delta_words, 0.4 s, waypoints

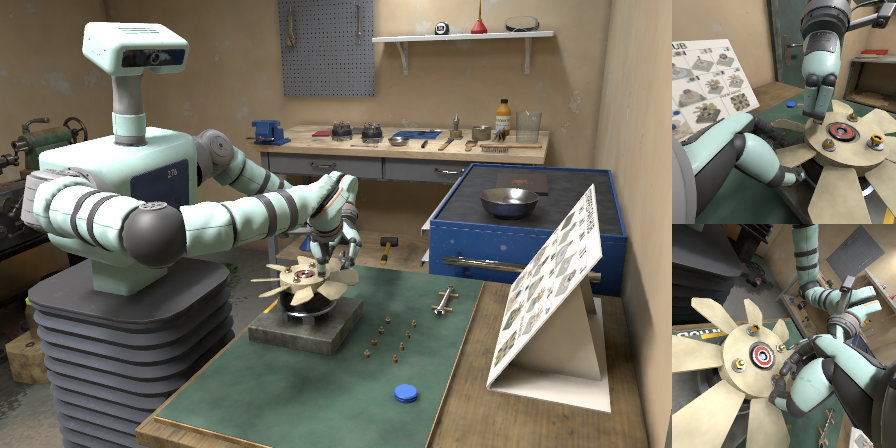R -45 444 1004, 0 100 -1, -1 1 100, 0, tips 15 30 90, 16 48 92, 6 36 60. L -22 463 1073, -46 76 -45, -70 0 71, 20, tips 13 -17 105, 12 -62 106, 5 -36 62. Base. Camera 583, -1 32 95, 100 4 0

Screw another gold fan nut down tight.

R left 1 cw 13t501505498i501493497m500500496 L right 0 close 2t500499500i500502500m500500499 B500500500
